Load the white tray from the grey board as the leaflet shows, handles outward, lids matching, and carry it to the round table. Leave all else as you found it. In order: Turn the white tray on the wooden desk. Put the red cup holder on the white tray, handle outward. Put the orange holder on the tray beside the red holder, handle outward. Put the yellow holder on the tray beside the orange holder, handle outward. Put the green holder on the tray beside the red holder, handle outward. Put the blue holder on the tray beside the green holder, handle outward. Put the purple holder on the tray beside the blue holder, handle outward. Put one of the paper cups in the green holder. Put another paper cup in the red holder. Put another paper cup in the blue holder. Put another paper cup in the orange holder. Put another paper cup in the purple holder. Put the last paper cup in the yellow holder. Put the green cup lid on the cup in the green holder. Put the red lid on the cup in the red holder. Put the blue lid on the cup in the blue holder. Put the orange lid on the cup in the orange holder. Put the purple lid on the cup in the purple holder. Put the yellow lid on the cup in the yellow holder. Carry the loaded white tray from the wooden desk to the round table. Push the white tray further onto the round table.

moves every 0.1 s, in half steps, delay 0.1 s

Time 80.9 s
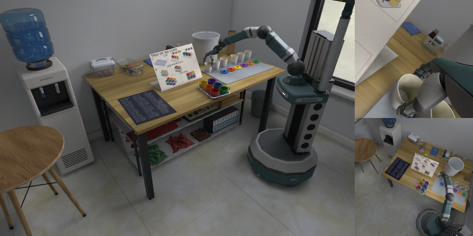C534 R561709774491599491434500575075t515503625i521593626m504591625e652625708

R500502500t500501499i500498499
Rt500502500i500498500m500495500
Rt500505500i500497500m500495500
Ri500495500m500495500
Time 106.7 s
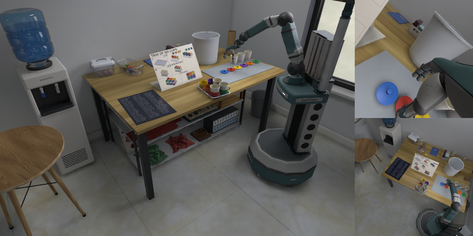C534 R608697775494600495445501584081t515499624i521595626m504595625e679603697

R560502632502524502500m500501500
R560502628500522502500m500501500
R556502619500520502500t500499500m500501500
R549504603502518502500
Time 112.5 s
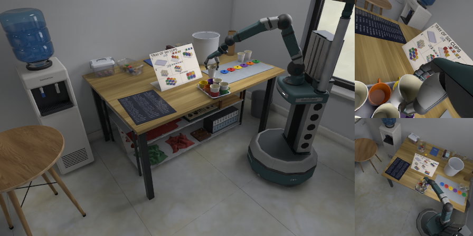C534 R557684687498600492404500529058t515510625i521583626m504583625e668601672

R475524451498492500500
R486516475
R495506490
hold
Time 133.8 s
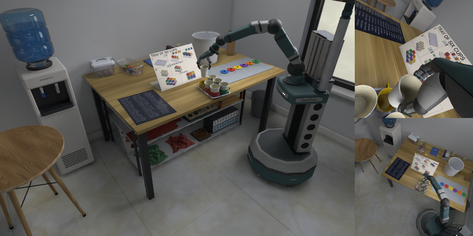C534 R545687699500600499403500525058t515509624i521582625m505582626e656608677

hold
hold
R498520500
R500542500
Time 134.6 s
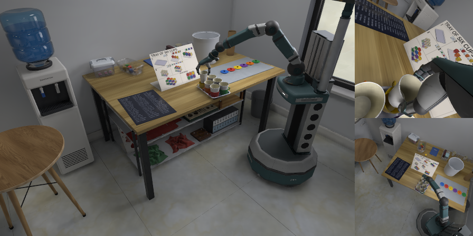C534 R544701698500600499403500524057t515509624i521582625m505582626e651612677

R500544500
R500532500500500500500t500503500i501497500m499499500
R500516500t500501500i500499500m499500500
Rt500499500i500501500m500501500
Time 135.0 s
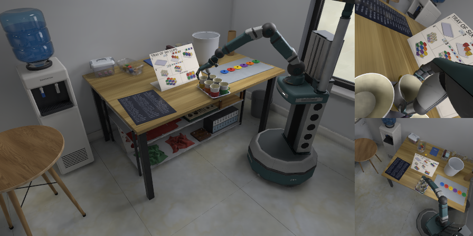C534 R544710698500600499403500524057t515509624i521582625m504582626e648614678

Rt500497500i499504500m501504500
R500500500t500495500i500506500m501506500
Rt500492500i500509500m500509500
Rt500495500i500506500m500506500
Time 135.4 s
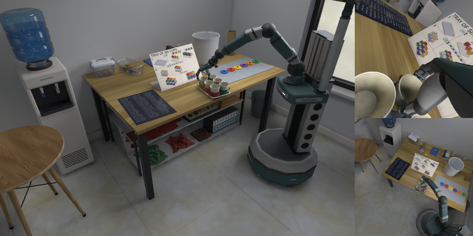C534 R544710698500600499403500524065t515506624i521586626m505586626e648614678

hold
Ri500501500
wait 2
R500478500
R502452502t500501500
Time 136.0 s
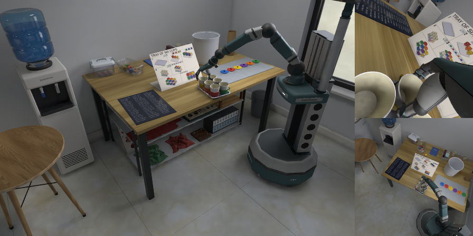C534 R544710698500600499403500524074t515502624i521591626m505591626e648614678

R511430509500502500500i500499500
R523424523500506500500i500501500
R555448551500512500500t500505500i500498500m500498500
R585478577500518498500t500504500i500496500m500496500
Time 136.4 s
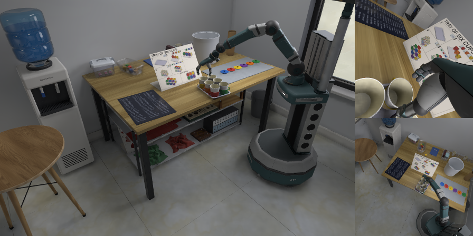C534 R548695701499600499404499527074t515502624i521591626m505591626e658607678

R600494592500520498500
R602500596500522498500t500502500i501500500m500499500
R604502596500524498500t500506500i500498500m500498500
R604502598500526500500t500505500i500496500m500495500
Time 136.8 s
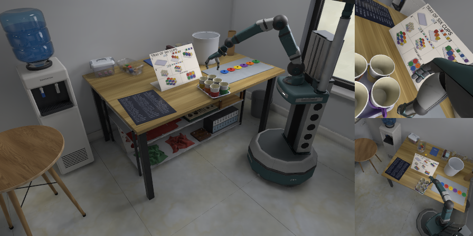C534 R569694720499600499409500542067t515506624i521588626m505588626e671601681

R604500600500526500500i500496500
R606500600502526498500t500503500i500496500m500495500
R606502600502526498500t500501500i501500500m499500500
R606502600500528498500t500504500i500497500m500499500
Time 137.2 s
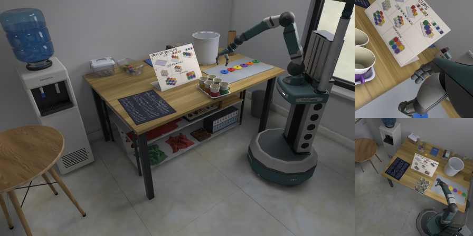C534 R591694740499600499419500559057t515511624i521584626m505582626e681598683

R609500601500530498500i500496500m500497500
R609500601500530498500t500502500i500498500m500498500
R609502601502530498500t500504500i500497500m500497500
R611502601502530498500i500495500m500494500
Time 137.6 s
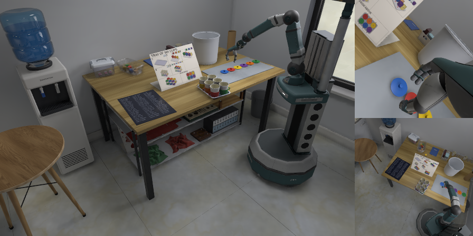C534 R612694760499600499434500575052t516514624i521581626m504580626e687597686

R610500599502530498500t500504500
R610500599502528498500t500504500i500495500m500494500
R610502599502528498500t499500500i500499500m500499500
R611502601500528498500t500504499i500496499m500498499
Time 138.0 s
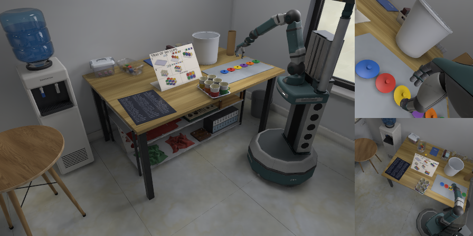C534 R632694778499600499449500586042t516518624i521576626m504575626e689597690

R611500601500528498500t500504500i500495500m500497500
R612500599502526500500t500502500i500498500m500498500
R612502597502526500500t500503500i500497500m500498500
R610504597502524498500t500504500i500495500m500495500
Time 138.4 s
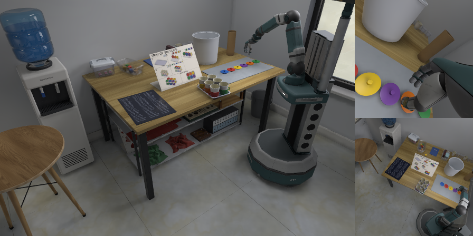C534 R654694798499600499468501595035t516522624i521572625m504572625e692600699

R606510596502522498500
R598522586502520498500t500504500
R572552560502514500500t500502500m500499500
R542576533t500504499i500497499m500498499
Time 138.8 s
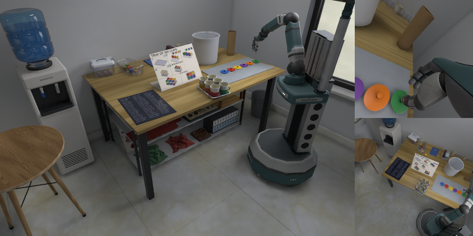C534 R677697819500600499485501599027t516526624i521567625m504567625e697608714

R519574513502502498500t500501500i500498500m500499500
R508558503t500504499i500497499m500498499
R502532500t499500500i500501500m499500500
R500512500500500500500t499499500i500502500m500501500
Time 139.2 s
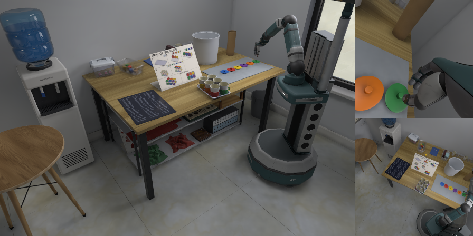C534 R680711822500600500487500599022t516528624i521564625m504566625e697612720

hold
hold
R502520500
R502540500
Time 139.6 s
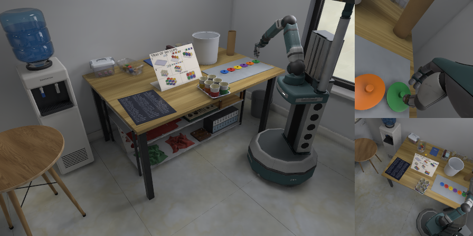C534 R680712822500600500487500599024t515527624i521567625m504567625e697613720

R500546500t500503500i500498500m500499500
R500540500t500502500m500498500
R500524500i500499500m500499500
Rt500498500i500501500m500501500
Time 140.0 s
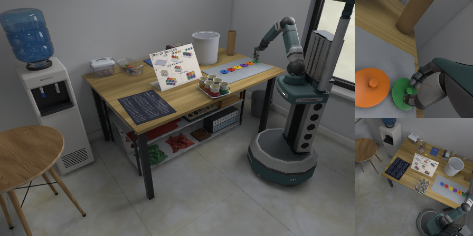C534 R680721822500600500487500599021t515529624i521565625m504566625e697616724

Rt500502500i500498500m500499500
Rt500504500
Rt500503500i500497500m500496500
Rt500503500i500496500m500496500
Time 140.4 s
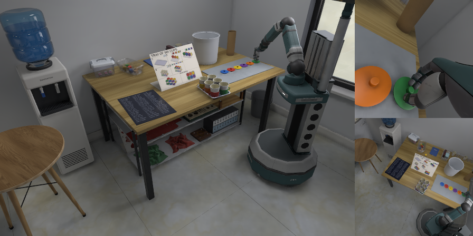C534 R680722822500600500487500599018t515531624i521563625m504564625e697616724

R500502500t500503500i500496500m500496500
Ri500496500m500496500
Ri500496500m500496500
Rt500498500i500496500m500496500
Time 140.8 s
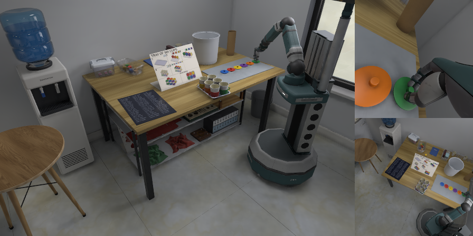C534 R680722822500600500487500599012t515533624i521560625m504560625e697616724

Ri500501500m500495500
Rm500495500
Ri500502500m500495500
Rt500502500i500498500m500500499
